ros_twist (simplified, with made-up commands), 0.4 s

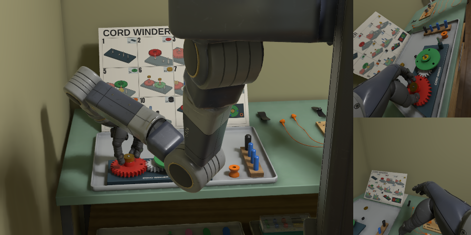R 567 -12 1089, 16 68 -72, 92 15 35, 96, tips 15 -12 123, 21 106 124, 4 106 125, -13 107 122, -28 104 102. L 443 459 856, 0 0 -100, -89 45 0, 32, tips 15 -23 125, 24 -70 126, 6 -71 125, -10 -40 66, -21 -38 58. Base. Camera -781 150 1499, 91 14 -40, 15 -99 -1

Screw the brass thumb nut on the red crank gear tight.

right_twist: {linear: {x: 0.000, y: 0.000, z: 0.000}, angular: {x: 0.00, y: 0.00, z: 0.00}}
right_gripper: {position: 0.096}
right_thumb: {thumb_x: 0.000, thumb_y: 0.000, thumb_z: 0.000}
right_index: {index_x: 0.000, index_y: 0.000, index_z: 0.000}
right_middle: {middle_x: 0.000, middle_y: 0.000, middle_z: 0.000}
right_ring: {ring_x: 0.000, ring_y: 0.000, ring_z: 0.000}
right_little: {little_x: 0.000, little_y: 0.000, little_z: 0.000}
left_twist: {linear: {x: 0.000, y: -0.002, z: -0.001}, angular: {x: 0.01, y: 0.00, z: 1.37}}
left_gripper: {position: 0.024}
left_thumb: {thumb_x: 0.000, thumb_y: -0.014, thumb_z: -0.001}
left_index: {index_x: 0.000, index_y: 0.010, index_z: 0.000}
left_middle: {middle_x: 0.000, middle_y: 0.010, middle_z: -0.001}
left_ring: {ring_x: 0.000, ring_y: 0.000, ring_z: 0.000}
left_little: {little_x: -0.001, little_y: -0.001, little_z: 0.003}
cmd_vel: {linear: {x: 0.000, y: 0.000}, angular: {z: 0.000}}
